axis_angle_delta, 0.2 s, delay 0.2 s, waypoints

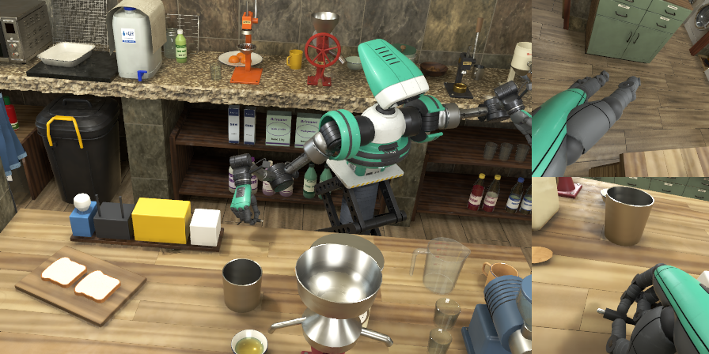R 228 -622 73, 34 30 -89, 72 -70 3, 0, tips 18 35 106, 19 56 108, 6 44 66, -9 40 59, -21 40 53. L 500 287 334, 63 -50 -59, -38 -86 34, 48, tips 69 -87 87, 34 -144 97, 5 -157 98, -23 -148 94, -49 -123 83. Base. Camera 1586 -1233 1209, -76 36 -54, 41 91 3

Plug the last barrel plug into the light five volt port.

right position: -7.6 0.4 3.7; rotation: 0.06 0.01 -1.00 15.7; gripper: 0.0; thumb: 0.2 2.0 -1.2; index: 0.3 -1.9 -1.4; middle: 0.0 0.1 -0.3; ring: -0.1 0.1 -0.2; little: 0.0 0.1 -0.1
left position: 0.0 0.0 0.0; rotation: 0.60 0.27 0.75 0.1; index: 0.0 -0.2 -0.3; little: 0.0 -0.1 -0.1
base: 0.0 0.0 0.0
